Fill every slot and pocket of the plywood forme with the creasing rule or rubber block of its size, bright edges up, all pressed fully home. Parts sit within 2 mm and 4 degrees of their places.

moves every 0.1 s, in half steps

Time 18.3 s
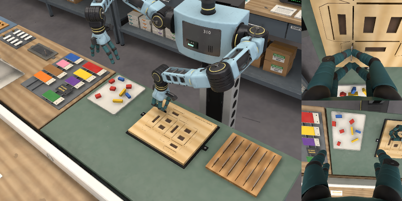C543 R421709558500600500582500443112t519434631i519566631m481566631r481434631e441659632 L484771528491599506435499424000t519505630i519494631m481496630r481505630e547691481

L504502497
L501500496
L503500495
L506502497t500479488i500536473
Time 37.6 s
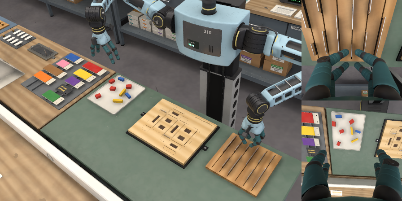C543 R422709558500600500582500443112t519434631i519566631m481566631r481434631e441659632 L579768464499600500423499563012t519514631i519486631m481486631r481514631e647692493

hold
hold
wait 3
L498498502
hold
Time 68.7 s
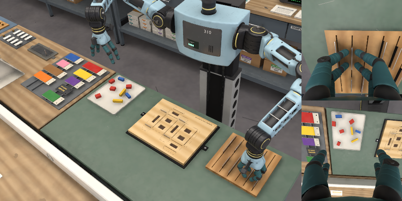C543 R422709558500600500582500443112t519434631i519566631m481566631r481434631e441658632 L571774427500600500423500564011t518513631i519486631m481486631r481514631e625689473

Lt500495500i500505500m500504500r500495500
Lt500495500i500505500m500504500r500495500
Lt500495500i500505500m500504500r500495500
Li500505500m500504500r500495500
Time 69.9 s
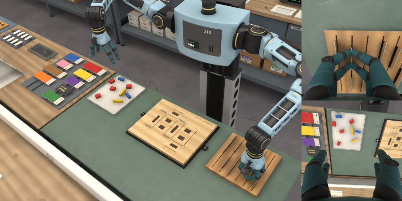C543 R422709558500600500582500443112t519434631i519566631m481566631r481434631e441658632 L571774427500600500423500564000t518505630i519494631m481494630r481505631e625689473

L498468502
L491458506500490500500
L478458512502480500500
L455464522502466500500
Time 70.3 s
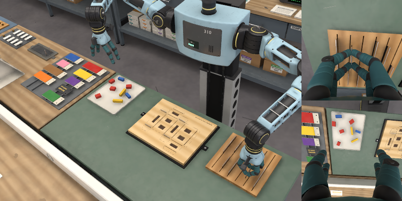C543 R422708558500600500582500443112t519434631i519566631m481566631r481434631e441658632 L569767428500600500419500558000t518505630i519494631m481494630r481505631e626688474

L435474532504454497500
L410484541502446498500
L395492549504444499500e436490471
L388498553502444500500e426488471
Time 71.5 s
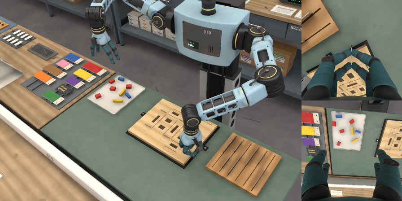C543 R421709558500600500582500443112t519434631i519566631m481566631r481434631e441659632 L512765455498600505408500462000t518505630i519494631m481494630r481505630e587686465

L390498554503444504500e401504514
L403498548503444504500
L420498539501444504500
L444506528501452504500
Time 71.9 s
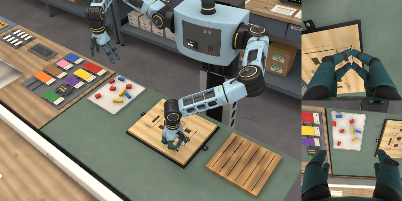C543 R421709558500600500582500443112t519434631i519566631m481566631r481434631e441658633 L495765463496600505426500433000t518505630i519494631m481494630r481505630e572687467

L465512519500462502500
L483512509500476502500
hold
hold
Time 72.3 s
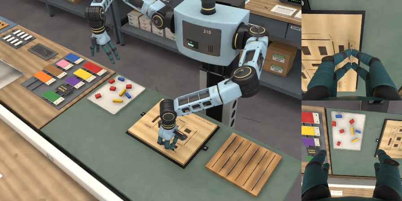C543 R421709558500600500582500443112t519434631i519566631m481566631r481434631e441658633 L491767465494600505436500423000t518505630i519494631m481494630r481505630e567688469

hold
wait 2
L506498499
hold
hold
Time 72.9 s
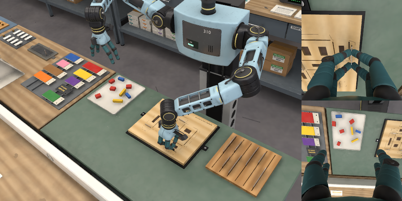C543 R421709558500600500582500443112t519434631i519566631m481566631r481434631e441658633 L491767464494600505436500423000t518505630i519494631m481494630r481505630e568688469

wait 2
L504502501
L507506503
L507508505t500479488m500531477r500468476
L507510505
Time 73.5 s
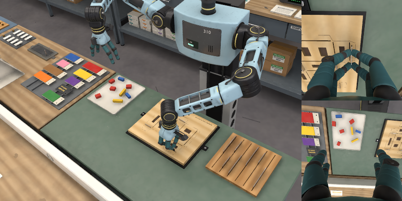C543 R421709558500600500582500443112t519434631i519566631m481566631r481434631e441658633 L492768465494600505436500423000t518505630i519494631m481494630r481505630e568688469

L507510507
L507510507
L505510505
L505508503
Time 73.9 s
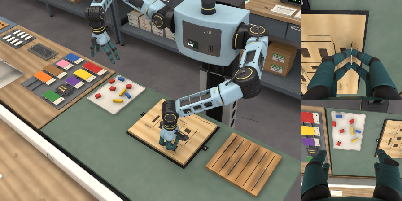C543 R421709558500600500582500443112t519434631i519566631m481566631r481434631e441658633 L492770466494600505436500423000t518505630i519494631m481494630r481505630e568689469

L505504503
L507502505
hold
L504500499
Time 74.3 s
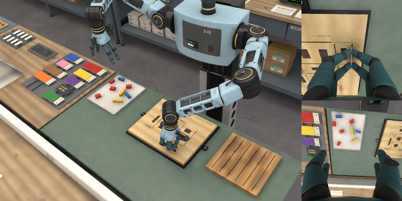C543 R421709558500600500582500443112t519434631i519566631m481566631r481434631e441658633 L493771466494600505436500423000t518505630i519494631m481494630r481505630e569689468

L504502497
L503502495
L504502497
L504502499
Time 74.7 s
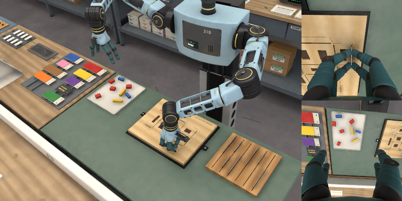C543 R421709558500600500582500443112t519434631i519566631m481566631r481434631e441658633 L493771465494600505436500423000t518505630i519494631m481494630r481505630e568690468

L504504501498500498500
L502506502495500495500
L500506502495500493500
L500506502495500493500t500480489m500532476
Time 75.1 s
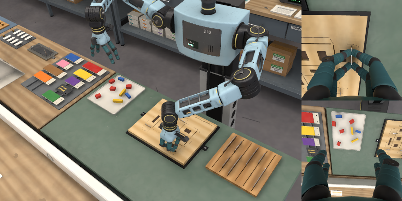C543 R421709558500600500582500443112t519434631i519566631m481566631r481434631e441658633 L493772466496600503436500423000t518505630i519494631m481494630r481505630e567690469

hold
L502502502
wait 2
Lt500486493i500523486m500522486r500477486
Lt500497499i500506498m500506498r500494498
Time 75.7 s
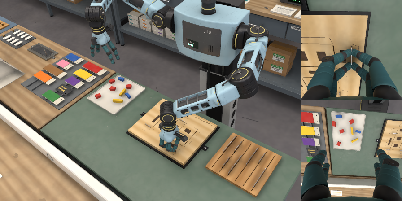C543 R421709558500600500582500443112t519434631i519566631m481566631r481434631e441658633 L493773466498600502436500423000t518505630i519494631m481494630r481505631e565690470

Lt500502500i500498500m500498500r500502500
Lt500504500i500497500m500497500r500504500
Lt500506499i500494499m500494499r500507499
Lt500509500i500491500m500491500r500510500
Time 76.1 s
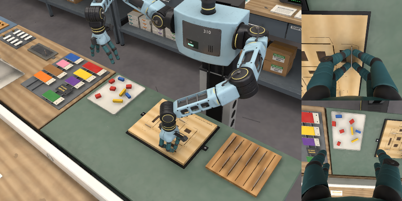C543 R421709558500600500582500443112t519434631i519566631m481566631r481434631e441658633 L493773466498600502436500423003t518509630i519490631m481490631r481509631e565690470

Lt500507500i500493500m500494500r500507500
Li500496500
Li500499500
hold
hold
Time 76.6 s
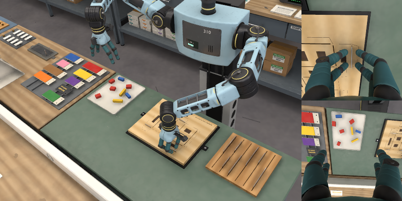C543 R421709558500600500582500443112t519434631i519566631m481566631r481434631e441658633 L493773466498600502436500423017t518516630i519484631m481484631r481516631e565690470

L502484500498500498500
L502472498496500499500
L494474489492500501500
L489488482491500504500
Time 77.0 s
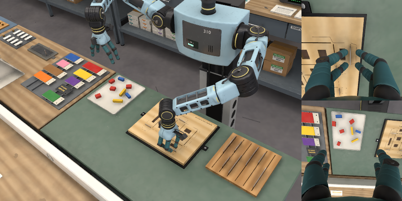C543 R421709558500600500582500443112t519434631i519566631m481566631r481434631e441658633 L492769464498600498436498423017t518516630i519484631m481484631r481516631e565688470

L489502484493500505500
L494510491
L500514498
L502514502
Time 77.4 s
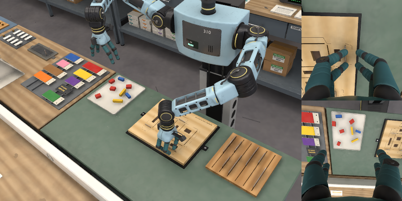C543 R421709558500600500582500443112t519434631i519566631m481566631r481434631e441658633 L490771463497600496436495423017t518516630i519484631m481484631r481516631e564689470

L502510502
Lt500500501m500499501
hold
L502506500
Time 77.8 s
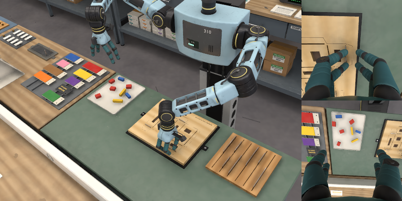C543 R422709559500600500582500443112t519434631i519566631m481566631r481434631e441658632 L491771463496600496436495423017t518517631i519484631m481485630r481516631e564689470

Lm500498502
L504504499t500499499m500498501
L512492498498508500500t500495498i500506498m500503499r500494498
L524478496500516500500t500491497i500512496m500510497r500488496
L548468494500530498500t500488495i500519492m500517493r500481492
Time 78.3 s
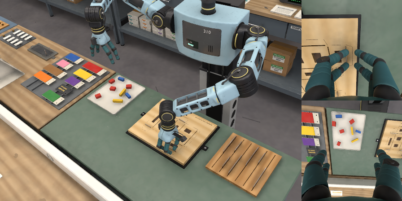C543 R421709558500600500582500443112t519434631i519566631m481566631r481434631e441658632 L492770462496600496433495426008t518512630i519488630m481488629r481512630e566688469

L569468490500538498500t500489496i500517493m500516493r500484493
L591480488500544498500t500506502i500492503m500493503r500508503
L605490483502546500500t500507503i500490504r500509504
L613498482502546498500e601484488
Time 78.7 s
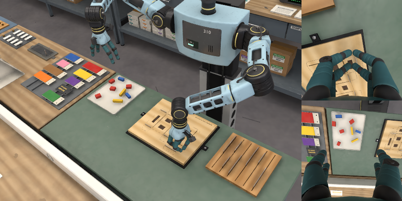C543 R421709558500600500582500443112t519434631i519566631m481566631r481434631e441658633 L506766460496600497417495445005t518511630i519491629m481490629r481510629e580685465

L615500482502546498500
L615500482502546498500
L615500484502546498500
L615500482501548496500
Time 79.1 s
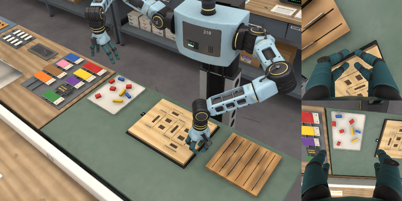C543 R421709558500600500582500443112t519434631i519566631m481566631r481434631e441659633 L525766457496600498405495470012t518514631i519486631m481486631r481514631e599683465

L615500484501548496500
L615500482501546496500
L615500482502546498500
L615502482502546498500e590506539
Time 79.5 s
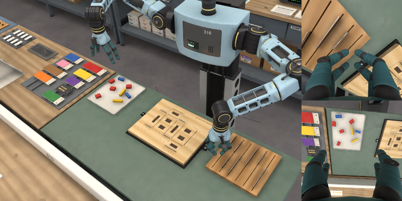C543 R421709558500600500582500443112t519434631i519566631m481566631r481434631e441659632 L545766453497600500400497498012t518514631i519486631m481486631r481514631e617684470

L615500484499546496500
L615500484499546496500
L613500484499546496500
L613500482500546498500
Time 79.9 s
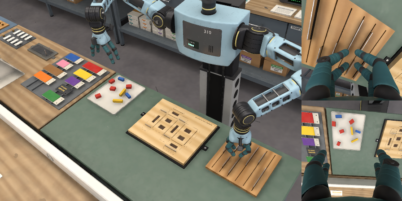C543 R422709558500600500582500443112t519434631i519566631m481566631r481434631e441658632 L565766450498600500404498527012t518514631i519486631m481486631r481514631e633686478

L611500482499546496500
L599500486499546496500
L583500489499546496500
L559504491500540498500
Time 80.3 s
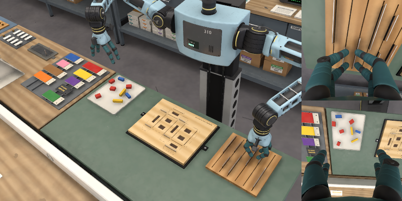C543 R422708558500600500582500443112t519434631i519566631m481566631r481434631e441658632 L582766447499600500415499553012t518514631i519486631m481486631r481514631e644690489

L540508495500530498500
L520508496500518498500
hold
hold
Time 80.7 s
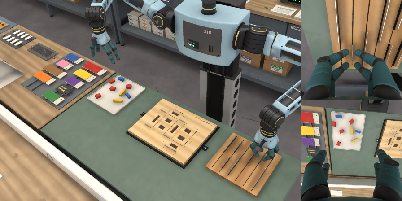C543 R422709558500600500582500443112t519434631i519566631m481566631r481434631e441658632 L587767446500600500423500564012t518514631i519486631m481486631r481514631e645691491

hold
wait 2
L501500504
L499500504
hold
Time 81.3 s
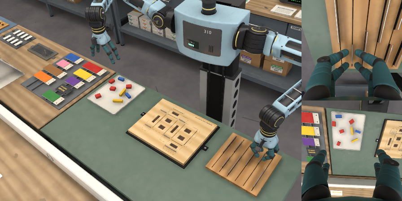C543 R422709558500600500582500443112t519434631i519566631m481566631r481434631e441658632 L587768446500600500423500564012t518514631i519486631m481486631r481514631e645691491

hold
hold
L503514504
L503528504
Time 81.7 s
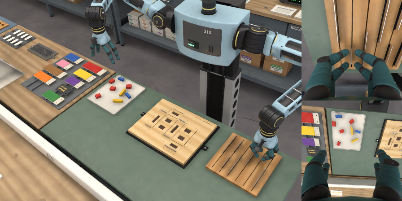C543 R422709558500600500582500443112t519434631i519566631m481566631r481434631e441658632 L587769446500600500423500564012t518514631i519486631m481486631r481514631e645691491

L505536503
L502532502
L500520502
L501510504
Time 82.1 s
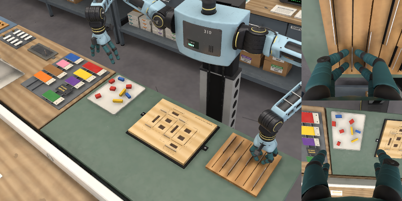C543 R422709558500600500582500443112t519434631i519566631m481566631r481434631e441658632 L587774446500600500423500564012t518514631i519486631m481486631r481514631e644691489

hold
hold
hold
Lt500496500i500505500m500504500r500495500
hold
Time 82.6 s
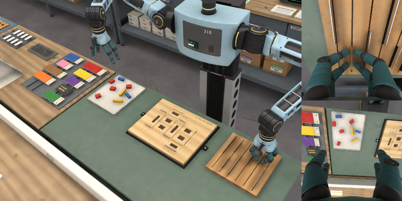C543 R422709558500600500582500443112t519434631i519566631m481566631r481434631e441658632 L587774447500600500423500564011t518514631i519486631m481486631r481513631e644691489

Lt500496500m500504500r500495500
Lt500496500i500505500m500504500r500495500
Lt500496500i500505500m500504500r500495500
Lt500496500i500505500m500504500r500495500
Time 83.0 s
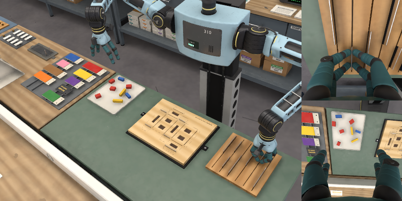C543 R422709558500600500582500443112t519434631i519566631m481566631r481434631e441658632 L587774447500600500423500564000t518508631i519492631m481491631r481508631e644691489

Lt500501500i500499500m500502500r500499500
Lt500492496i500513493m500512494r500486493
Lt500484491i500526484m500525485r500474484
Lt500478486i500534476m500532477r500466475
